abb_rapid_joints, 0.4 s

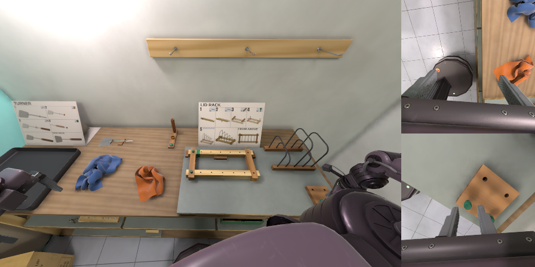R joints 90 126 -116 91 -64 0 38, 107 -645 89, -1 0 -100, 28 -96 0, 32. L joints 154 61 -146 120 -81 25 -166, 398 325 327, 0 0 -100, 84 -54 0, 110. Torso joints 765. Base. Camera 127 -34 719, 65 -28 -70, -39 -92 0
T_ROB_R: MoveAbsJ [89.6,125.8,-115.6,90.5,-64.1,-0.3,38.4], vmax, fine, tool0;
T_ROB_R: g_MoveTo 32.2;
T_ROB_L: MoveAbsJ [154.1,61.2,-146.0,119.7,-80.7,24.5,-166.5], vmax, fine, tool0;
T_ROB_L: g_MoveTo 110.0;
Set_torso [765.1];
Set_base [0.0,0.0,0.0];

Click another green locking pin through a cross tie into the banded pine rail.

T_ROB_R: MoveAbsJ [91.0,124.2,-120.6,88.8,-59.9,-0.2,38.5], vmax, fine, tool0;
T_ROB_R: g_MoveTo 0.2;
T_ROB_L: MoveAbsJ [154.1,61.3,-146.0,119.7,-80.7,24.5,-166.5], vmax, fine, tool0;
Set_base [0.1,0.0,0.0];
